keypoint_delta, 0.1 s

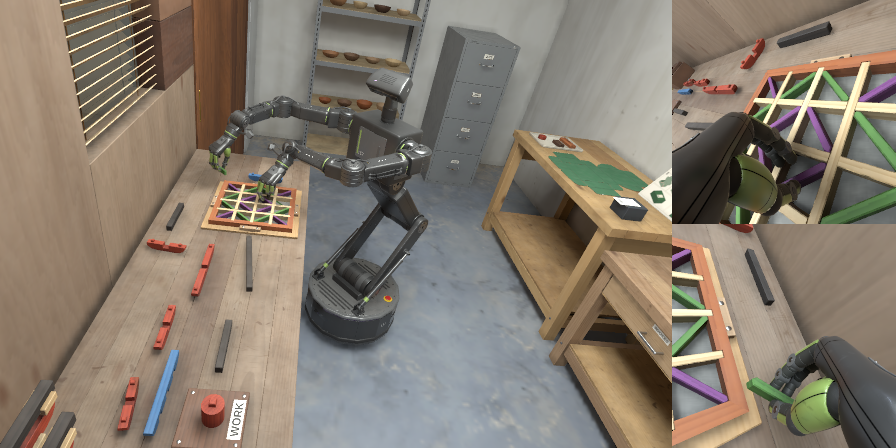R -374 891 1696, 1 100 0, -71 1 -70, 6, tips 15 35 124, 24 57 125, 6 57 124, -11 42 58, -22 42 52. L -161 932 1578, -4 100 -5, 64 6 77, 19, tips 15 -30 125, 24 -62 126, 6 -67 126, -10 -42 58, -22 -41 53. Base. Camera 984, 8 54 83, 99 -14 0

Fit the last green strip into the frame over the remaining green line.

R500500501496499495505499504t501506498i499497499m500497499r500500500l500500500 L500473479499500497505501504t500500500i500499500m500504499r500503504l500501503 B500500500
